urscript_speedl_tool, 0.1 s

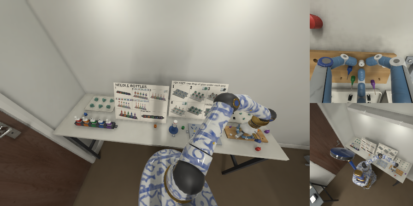R 613 712 343, -2 100 0, -83 -1 56, 24, tips 0 -20 133, 17 10 132, -17 10 133. Base. Camera 1508, 0 73 69, 100 0 0

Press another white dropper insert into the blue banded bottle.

speedl(in_tool([0.000, 0.000, 0.000, 0.00, 0.00, 0.00]), a=5)
rq_move(227)
set_thumb([0.000, 0.030, 0.000])
set_index([-0.020, -0.010, 0.000])
set_middle([0.020, -0.010, 0.000])
set_base([0.000, 0.000, 0.00])
